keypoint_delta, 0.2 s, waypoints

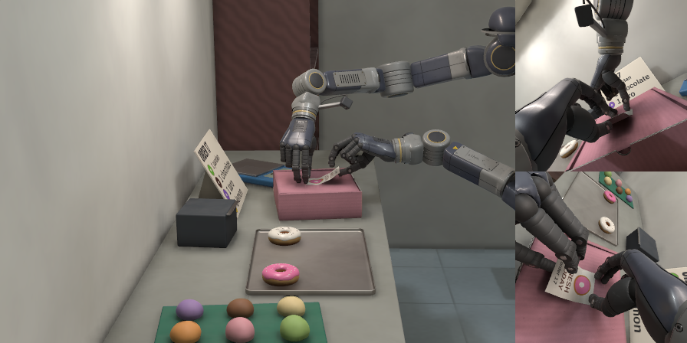R 101 539 1956, 0 100 -1, -30 -1 -95, 27, tips 17 26 124, 24 69 125, 6 68 125, -10 41 66, -22 39 59. L 183 514 1943, -77 64 4, 64 76 4, 18, tips 16 -30 125, 23 -63 126, 6 -63 125, -10 -40 66, -21 -39 59. Base. Camera 618, -1 26 97, 100 2 0

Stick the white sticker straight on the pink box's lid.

R500502500504499507501500498t499499501i500502500m500503501r500500500l501500499 L508486457511509513499498519t499507500i500492500m500492500r500500500l500499499 B500500500
